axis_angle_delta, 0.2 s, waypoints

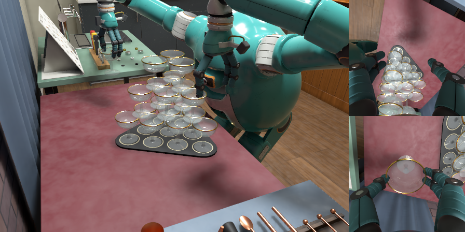R 419 -287 964, 1 0 -100, -17 98 0, 71, tips 0 -47 145, 12 42 146, -12 42 147. L 341 246 996, -1 0 -100, 99 13 -1, 91, tips 0 55 145, 12 -54 147, -12 -54 147. Base. Camera 803 760 1290, -48 -73 -49, -84 54 1

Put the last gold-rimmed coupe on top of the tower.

right position: -1.3 8.2 5.4; rotation: 0.90 0.44 0.02 0.3; gripper: 5.6; thumb: 0.0 0.8 -0.1; index: 0.0 -0.7 -0.1; middle: 0.0 -0.7 -0.1
left position: 0.3 2.6 -4.3; rotation: 0.05 -0.96 -0.27 0.3; gripper: 9.2; thumb: 0.0 0.1 0.0; index: 0.0 0.0 0.0; middle: 0.0 0.0 0.0
base: 0.0 0.0 0.0
